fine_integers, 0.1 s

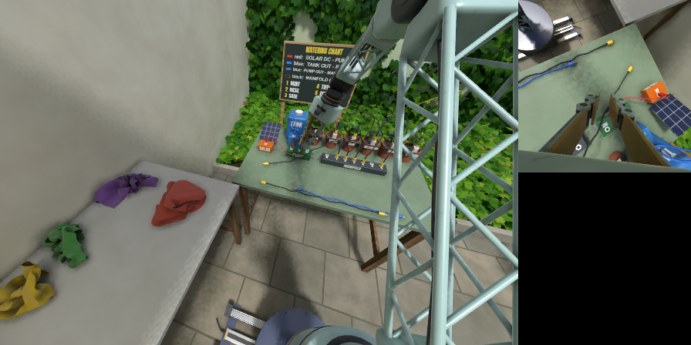R 870 237 201, -9 27 -96, 59 79 17, 26. Base. Camera 56 235 782, 65 22 -73, 31 -95 0
86980,23725,20097,-9000,-28131,-3455,2566,0,0,0

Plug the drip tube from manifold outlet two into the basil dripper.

87262,27910,19272,-10488,-26560,-3747,2566,7,-17,2
